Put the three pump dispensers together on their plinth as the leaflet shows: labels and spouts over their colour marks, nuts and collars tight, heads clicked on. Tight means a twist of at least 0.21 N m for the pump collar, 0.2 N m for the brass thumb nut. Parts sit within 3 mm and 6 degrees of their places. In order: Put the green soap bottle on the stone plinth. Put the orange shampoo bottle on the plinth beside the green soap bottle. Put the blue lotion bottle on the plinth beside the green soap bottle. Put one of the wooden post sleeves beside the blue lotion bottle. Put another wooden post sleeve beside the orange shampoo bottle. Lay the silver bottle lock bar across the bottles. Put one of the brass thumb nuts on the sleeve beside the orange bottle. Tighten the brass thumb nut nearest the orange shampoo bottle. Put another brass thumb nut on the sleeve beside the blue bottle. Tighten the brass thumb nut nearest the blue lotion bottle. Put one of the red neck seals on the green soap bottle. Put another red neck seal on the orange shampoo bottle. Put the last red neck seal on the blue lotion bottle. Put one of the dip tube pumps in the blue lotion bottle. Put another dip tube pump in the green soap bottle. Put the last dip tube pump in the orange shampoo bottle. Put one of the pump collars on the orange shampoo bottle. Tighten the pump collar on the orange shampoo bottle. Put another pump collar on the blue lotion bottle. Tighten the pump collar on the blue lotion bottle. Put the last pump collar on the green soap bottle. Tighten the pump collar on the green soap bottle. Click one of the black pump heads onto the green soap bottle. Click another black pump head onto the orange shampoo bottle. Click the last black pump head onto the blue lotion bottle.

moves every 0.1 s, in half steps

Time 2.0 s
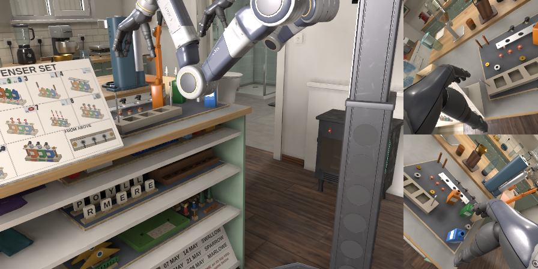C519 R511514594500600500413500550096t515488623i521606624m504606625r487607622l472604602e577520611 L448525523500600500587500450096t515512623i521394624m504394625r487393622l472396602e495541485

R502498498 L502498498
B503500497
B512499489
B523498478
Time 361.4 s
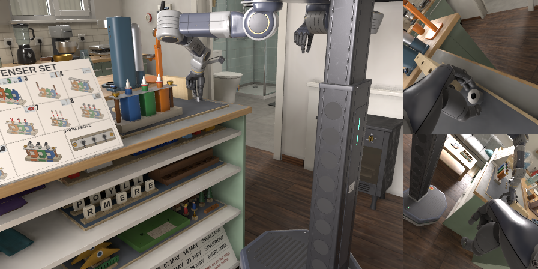C519 R626540678500600500432500426018t515524624i515570626m507543574r490540566l479539559e685509641 L494586642500600500526500403037t515479625i524427625m506427625r490460566l479461560e473506548

L500508498t500495499i500502500
Lt500501500i500501500m500501500
Lt500501500l500500501
Lt500497500i500504500m500504500r500500501
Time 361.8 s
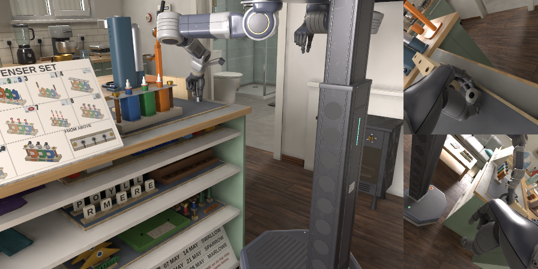C519 R626540678500600500432500426018t515524624i515570626m507543574r490540566l479539559e685509641 L494587642500600500525500403034t515477624i524428625m506428625r490460566l479461559e473507548

Lm500505500
Li500505500m500505500
Lt500501500i500505500m500505500
Lt500497499i500501499m500501499r500500499l500500499
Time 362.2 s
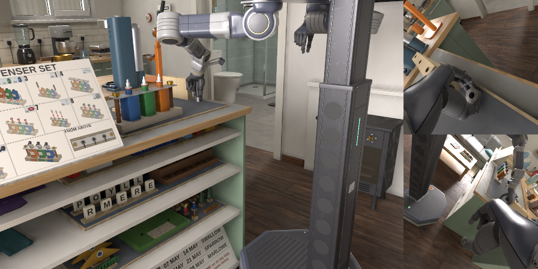C519 R626540678500600500432500426018t515524624i515570626m507543574r490540566l479539559e685509641 L494587642500600500526500403028t515476624i524433626m506433626r490460566l479461560e473507548

Lt501490498i499503499m500503498r500500497l500500498
Lt501483496i499504499m500504498l500500497
Lt501485497i499505499m500505498r500500497
Li499507498m500507498r500500497l501500497
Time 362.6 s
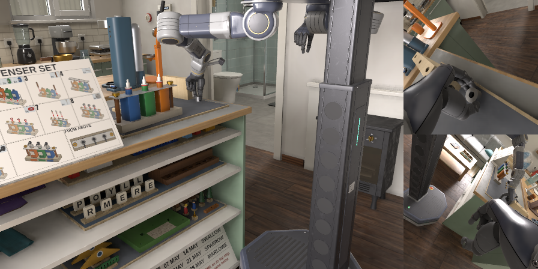C519 R626540678500600500432500426018t515524624i515570626m507543574r490540566l479539559e685509641 L494587642500600500526500403026t515473624i524432625m506432625r490460564l479461557e473507548

Li499508498r500500497
Lr500500497l501499498
Lr500500497l500500498
hold
L500496498r500499497l500500498
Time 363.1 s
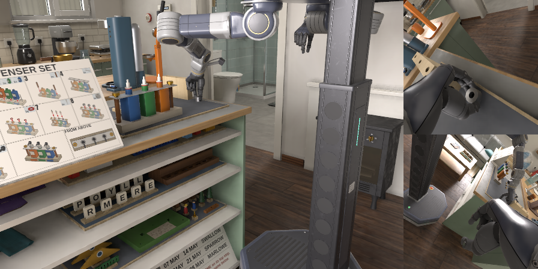C519 R626540678500600500432500426018t515524624i515570626m507543574r490540566l479539559e685509641 L494587642500600500526500403026t515473624i524433625m506433625r490460559l479460554e473507548

L500484496500498500500
L497470492
L488450475500494500500r499499499l500499499e496464476
L477436454500490500500e494448456
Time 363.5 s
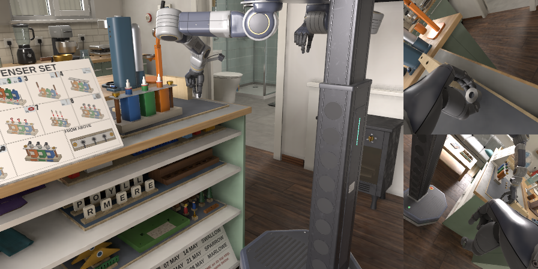C519 R626541678500600500432500426018t515524624i515570626m507543574r490540566l479539559e685509641 L493581640500600500528500404026t515473624i524433625m506433625r490459557l479460552e472503545

L468432437500488500500
L463436427500486500500r500499499l500499499
L462442423500484500500
L460444423500484500500
